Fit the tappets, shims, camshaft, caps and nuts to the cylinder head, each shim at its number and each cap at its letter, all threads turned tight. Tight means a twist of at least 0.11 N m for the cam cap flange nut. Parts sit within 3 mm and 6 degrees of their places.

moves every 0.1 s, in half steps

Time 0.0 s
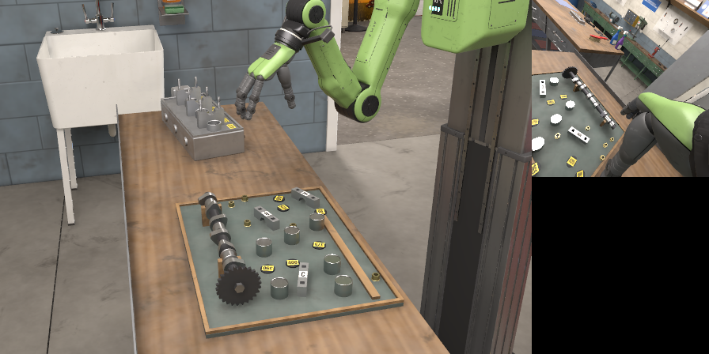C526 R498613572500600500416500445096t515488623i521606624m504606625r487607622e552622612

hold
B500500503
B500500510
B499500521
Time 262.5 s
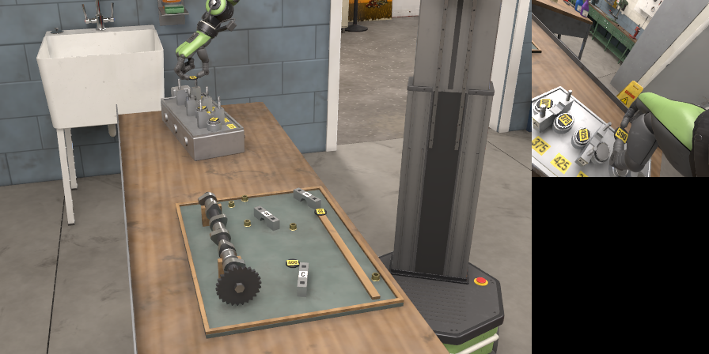C526 R443632696500600500412500453014t517527607i517565608m507545563r490543556e511532725

hold
hold
hold
hold
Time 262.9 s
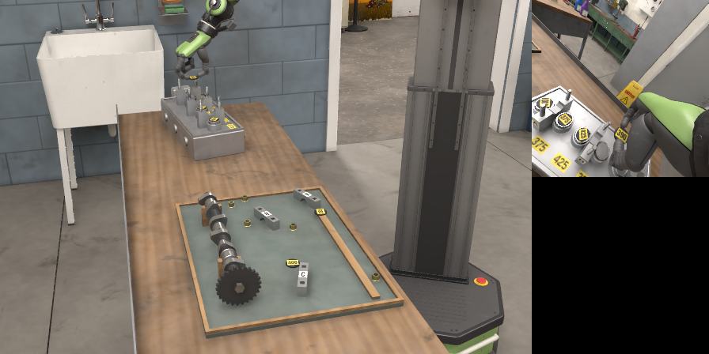C526 R443632697500600500412500453014t517527607i517565608m507545563r490543556e511532725

hold
R502500501
R503498505501500496500
R506498508501500493500
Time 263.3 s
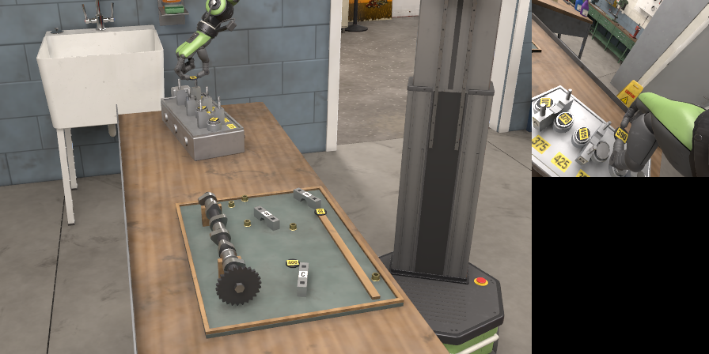C526 R443632697501600501412502453014t517527607i517565608m507545563r490543556e511532725

R505498507501500493500
hold
hold
hold
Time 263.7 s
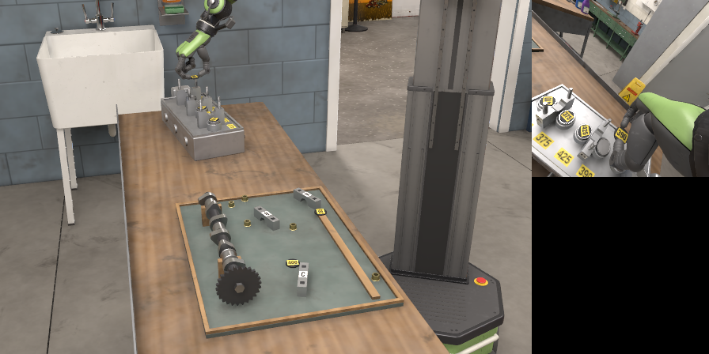C526 R444632698505600501412504453014t517527607i517565608m507545563r490543556e511531724

R500504500
R500518500e500520500
R500536500e502536501
R500550500e502548504
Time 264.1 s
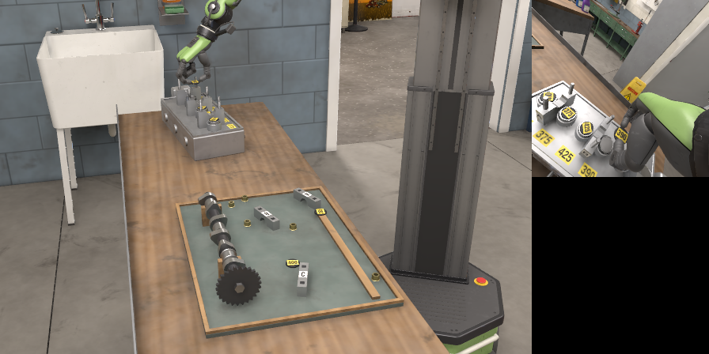C526 R444637698504600501412504453014t517527607i517565608m507545563r490543556e511535724

R498556499e502552507
R498556499e502550507
R498550499e500546503
R497538497e497540495
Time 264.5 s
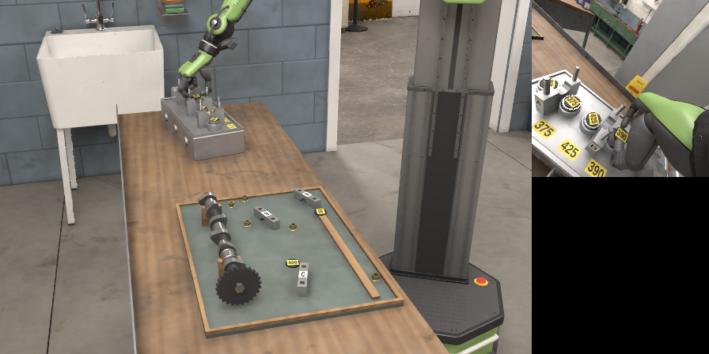C526 R444648698504600501412504453014t517527607i517565608m507545563r490543556e511546725

R496520499
hold
hold
hold
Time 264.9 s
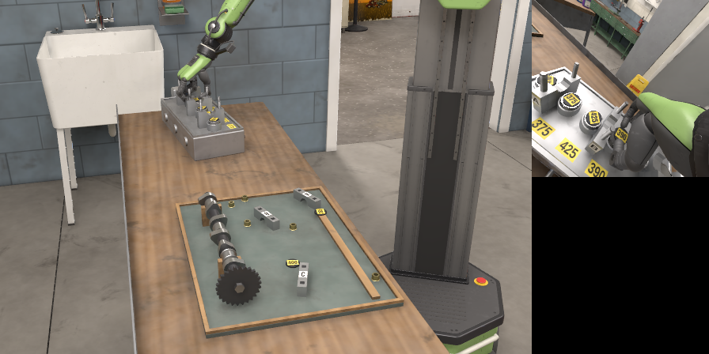C526 R444650698505600501412504453014t517527607i517565608m507545563r490543556e511548724

hold
R504502498499498502500
hold
R504502498500498500500
